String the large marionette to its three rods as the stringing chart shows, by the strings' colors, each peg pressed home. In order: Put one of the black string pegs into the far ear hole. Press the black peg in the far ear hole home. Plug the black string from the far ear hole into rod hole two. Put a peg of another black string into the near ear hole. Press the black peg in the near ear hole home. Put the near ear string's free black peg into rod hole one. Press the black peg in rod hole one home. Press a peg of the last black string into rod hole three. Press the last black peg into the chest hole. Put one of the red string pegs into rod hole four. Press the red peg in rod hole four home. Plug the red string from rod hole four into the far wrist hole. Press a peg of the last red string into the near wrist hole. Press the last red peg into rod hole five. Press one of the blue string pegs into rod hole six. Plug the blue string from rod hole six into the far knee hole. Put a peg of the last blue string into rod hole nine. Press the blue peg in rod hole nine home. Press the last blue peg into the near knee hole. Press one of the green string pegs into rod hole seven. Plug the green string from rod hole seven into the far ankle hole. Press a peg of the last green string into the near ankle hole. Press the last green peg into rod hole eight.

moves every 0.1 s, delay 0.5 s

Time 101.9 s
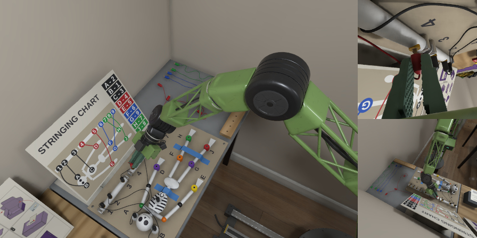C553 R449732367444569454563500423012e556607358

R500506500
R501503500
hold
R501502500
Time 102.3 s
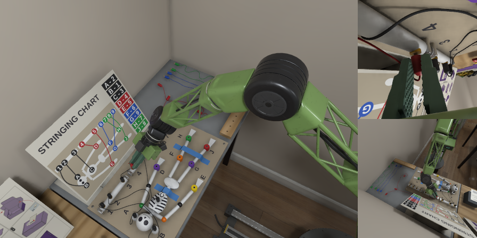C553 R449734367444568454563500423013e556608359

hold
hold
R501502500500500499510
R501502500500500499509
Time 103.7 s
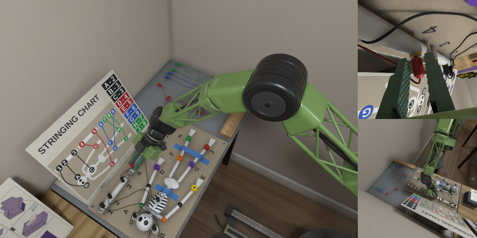C553 R450733368445570454563500423021e557607359

R493495493514497484500
R490504491515497484500
R488512490514497485500
R492514494511498488500
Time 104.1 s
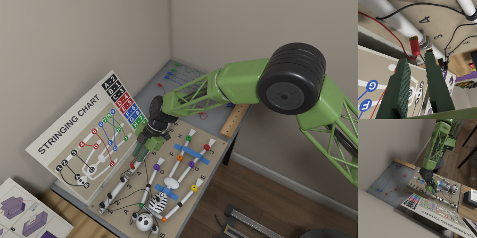C553 R456721371456581462565500424021e563596354

R498511499508499492500
R500505500
hold
hold
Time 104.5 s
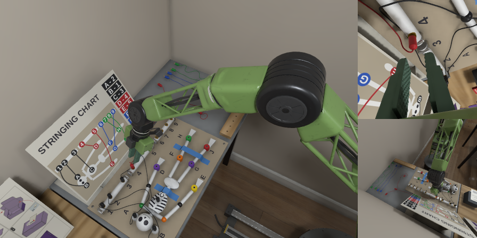C553 R452722368478595479569500428021e556599344

hold
R500500500500500500479
hold
hold
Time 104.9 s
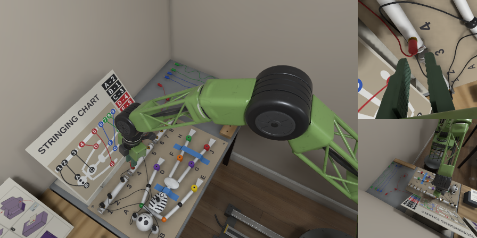C553 R452725368485598485570500428021e552602341

hold
R500502500
R500507500
R500512500
R500513500
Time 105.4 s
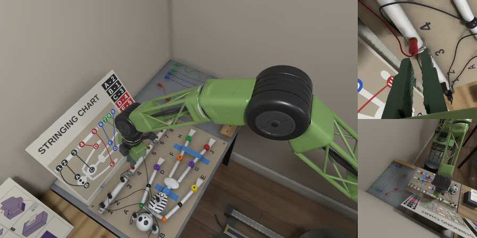C553 R452725367485598485570500428000e552602341

R500512500
R500511500
R501511499
R501513499
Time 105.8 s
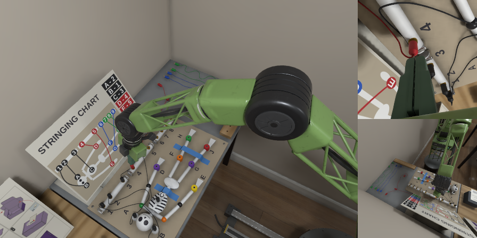C553 R452727367485598485570500428000e552603342

R500513499
R500512500
R501508499
R501502499
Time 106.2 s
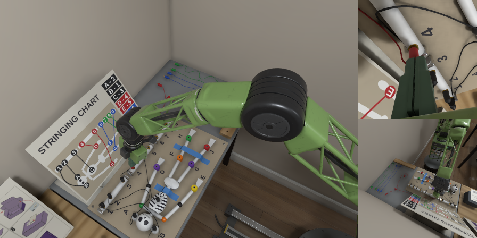C553 R451731368484598486570500428000e551605342

R500496499
R500492499
R500491499
hold
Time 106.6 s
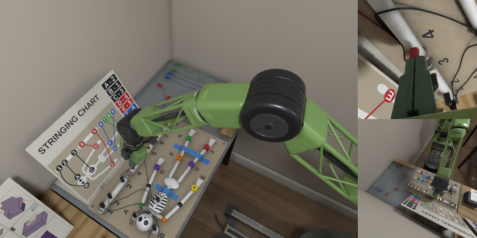C553 R451732368484598486570501428000e550605342

R500497500
hold
hold
R501494502501499499521
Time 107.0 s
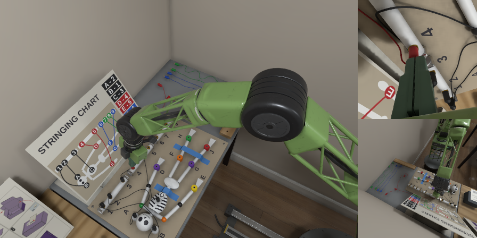C553 R451729367485598485570500428000e551603342

R503486506501498498500
R511479517504496496500
R519478531507493494500
R526481543509490492500
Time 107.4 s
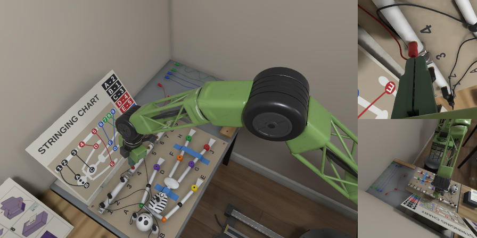C553 R452728367485598485570500428000e552603342

R530486551511488491500
R531489555513487490500
R531489556514486490500
R530489556514487491500
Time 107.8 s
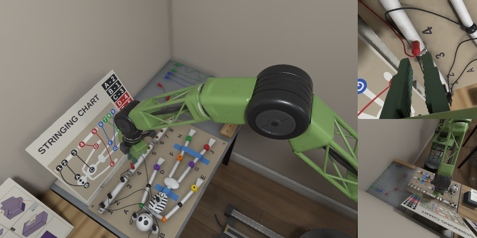C553 R455721373490599489573500432021e555600343

R530489557514488493500
R529493556512490494500
R529497555511491495500
R527501552510492496500
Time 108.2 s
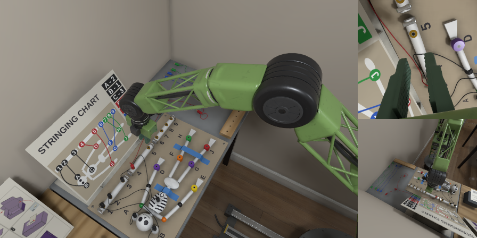C553 R468715395503600506584500446021e559598349

R524502544508494497500
R516505531506495498500
R510506518504497499500
R504504507
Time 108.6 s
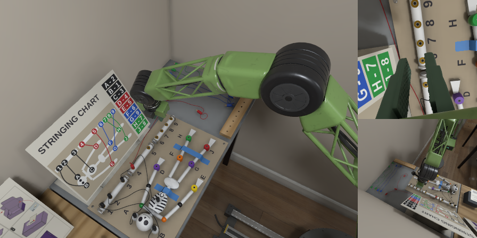C553 R481711420511596525592500461021e564596357

hold
R500500500
hold
R499501501
